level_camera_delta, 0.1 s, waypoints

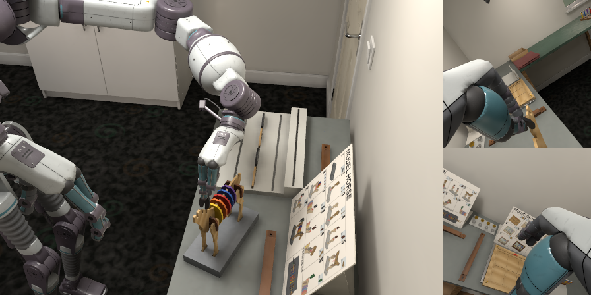R -280 619 551, 1 100 0, 95 0 -30, 119, tips 21 -14 152, 30 130 154, 6 130 155. L -52 889 867, -17 93 -32, 26 36 90, 0, tips 21 -48 153, 24 -68 155, 9 -56 79. Base. Camera 1152, -1 65 76, 100 2 0

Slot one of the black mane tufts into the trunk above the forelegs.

R500501500500500501500t500500500i500500500 L500504500500500500500t502486495i502514495m500501501 B500501500
